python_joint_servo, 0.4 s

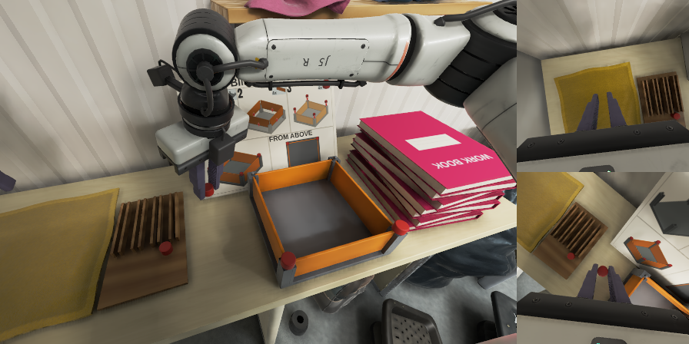R joints 107 20 -92 101 -85 81 50, 458 2 135, 22 14 -96, 53 -85 0, 24. L joints 130 57 -123 91 -76 80 29, 535 372 164, 25 1 -97, 2 -100 0, 20. Torso joints 211. Base. Head -15 42. Camera 151 -22 437, 72 -19 -67, -26 -97 0
right.servo_j([1.875, 0.345, -1.606, 1.762, -1.480, 1.410, 0.867])
right.gripper.move(0.024)
left.servo_j([2.276, 0.999, -2.146, 1.581, -1.335, 1.388, 0.506])
left.gripper.move(0.020)
torso.move(0.211)
base.move(0.000, 0.000, 0.000)
head.move(-0.263, 0.734)

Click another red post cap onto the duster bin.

right.servo_j([1.872, 0.496, -1.641, 1.723, -1.509, 1.440, 0.930])
right.gripper.move(0.022)
